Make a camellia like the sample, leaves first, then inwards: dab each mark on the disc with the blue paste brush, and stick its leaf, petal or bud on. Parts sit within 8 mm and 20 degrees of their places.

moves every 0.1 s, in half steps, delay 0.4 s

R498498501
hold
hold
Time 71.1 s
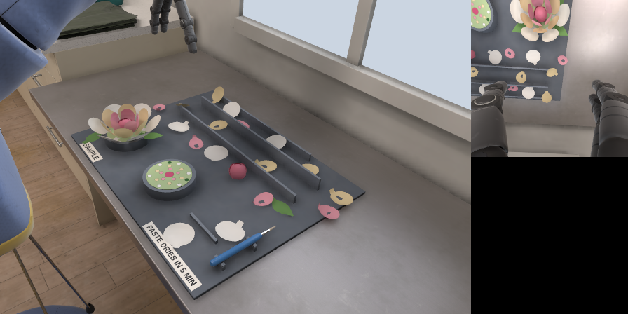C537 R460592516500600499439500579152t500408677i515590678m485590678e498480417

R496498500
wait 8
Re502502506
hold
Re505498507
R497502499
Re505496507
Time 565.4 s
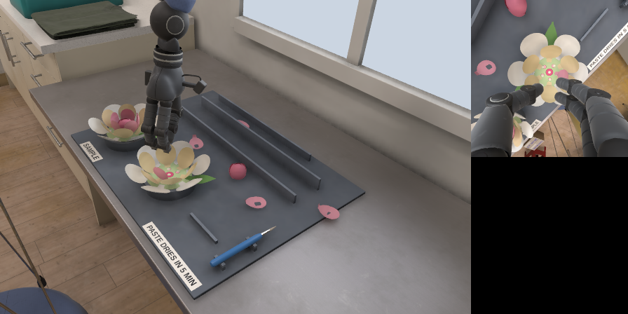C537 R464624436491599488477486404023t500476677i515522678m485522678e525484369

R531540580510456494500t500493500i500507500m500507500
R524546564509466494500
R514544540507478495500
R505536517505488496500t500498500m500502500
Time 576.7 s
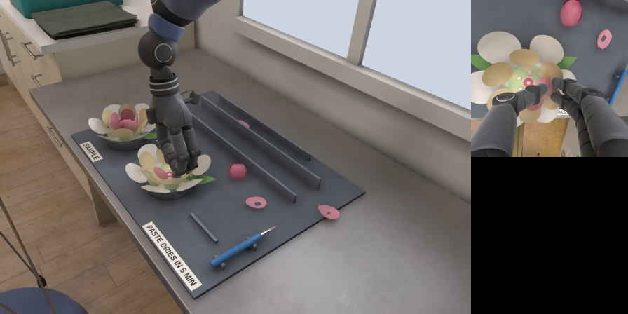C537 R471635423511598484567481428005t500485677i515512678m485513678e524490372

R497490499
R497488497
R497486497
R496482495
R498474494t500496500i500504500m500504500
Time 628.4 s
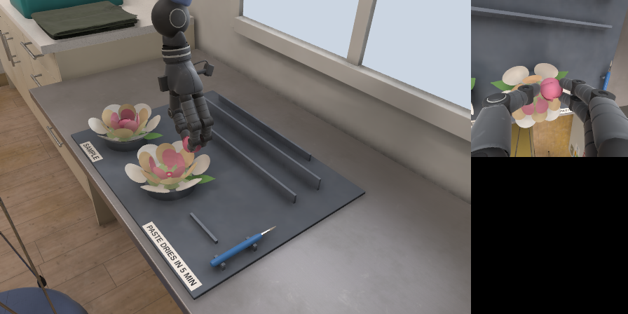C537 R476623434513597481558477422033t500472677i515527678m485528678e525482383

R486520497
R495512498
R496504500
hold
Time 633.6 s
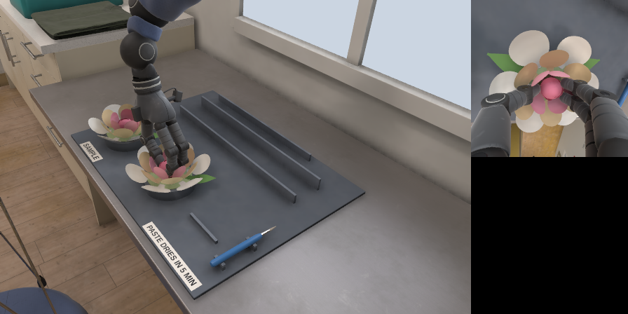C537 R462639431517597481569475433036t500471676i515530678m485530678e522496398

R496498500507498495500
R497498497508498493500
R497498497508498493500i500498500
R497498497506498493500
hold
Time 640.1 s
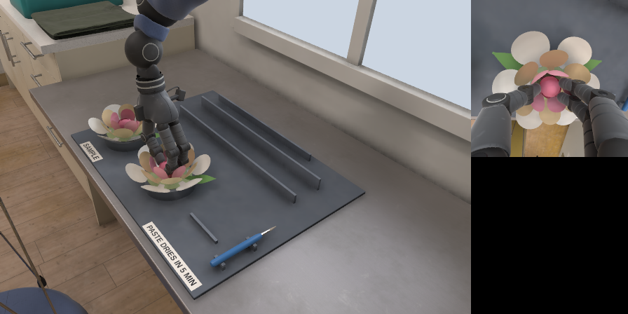C537 R463638431512598486570482431031t500473676i515526678m485526678e524494387

R496448500
R496434500t500496500m500504500
R497424499t500495500i500505500m500506500
R497422499m500504500
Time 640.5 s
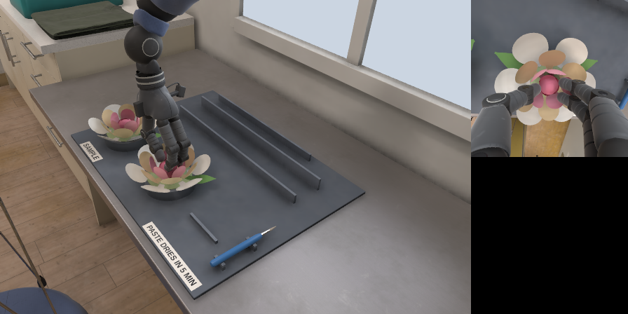C537 R463635431512598487570482431031t500473676i515526678m485526678e524492386

R498430501t500493500i500508500m500508500e505460481
R497442499498500501500t500496500i500504500m500504500e500468485
R496460502t500494500i500506500m500506500e502476488
R496474500
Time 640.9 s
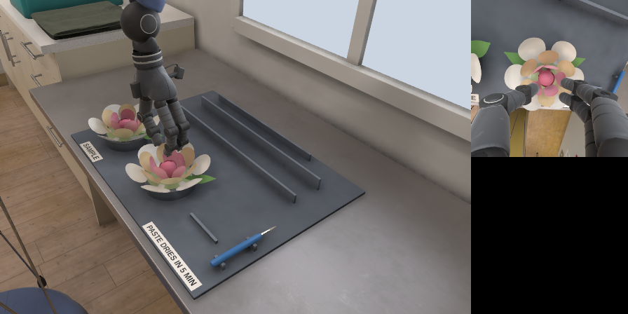C537 R463622431511598487570483431040t500468677i515531678m485531678e525485383

R498486501
hold
hold
hold
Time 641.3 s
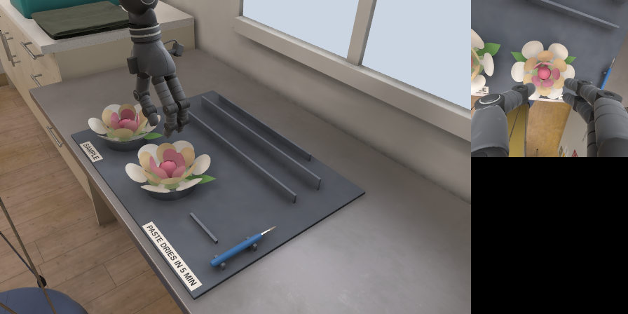C537 R463610431511598487570483431053t500461677i515537678m485537678e526478380

hold
hold
hold
hold
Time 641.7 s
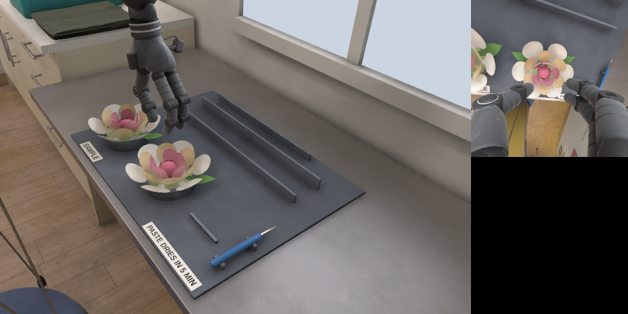C537 R463609431511598486570483431058t500459677i515540678m485540678e526477380

hold
hold
hold
hold
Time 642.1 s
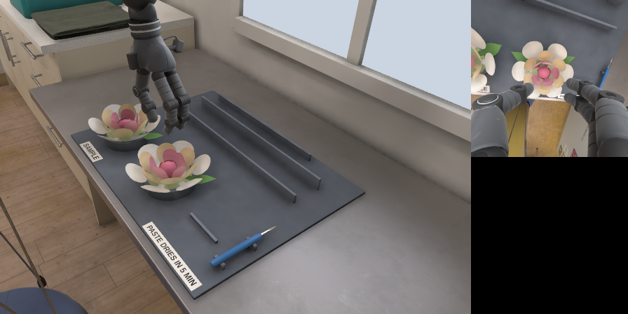C537 R463609431511598486570483431058t500459677i515540678m485540678e526477380

hold
hold
hold
hold
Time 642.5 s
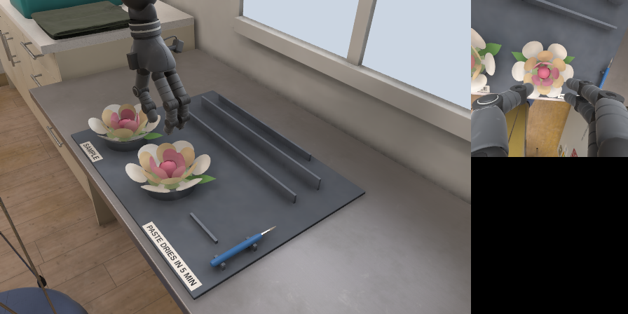C537 R463609431511598486570482431058t500459677i515540678m485540678e526477380

done
